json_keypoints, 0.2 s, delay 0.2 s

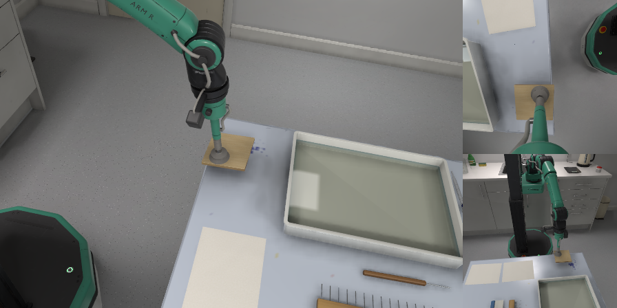R 159 -609 36, 3 -15 -99, 0 99 -15, 0. Camera -444 -692 677, 69 7 -72, 18 -98 9
{"arm": {"points": [155.3, -590.8, 154.7, 159.5, -618.7, 37.6, 159.5, -599.0, 34.6]}}

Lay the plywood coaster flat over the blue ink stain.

{"arm": {"points": [164.5, -597.7, 155.3, 168.9, -627.2, 38.7, 169.0, -607.5, 35.4]}}
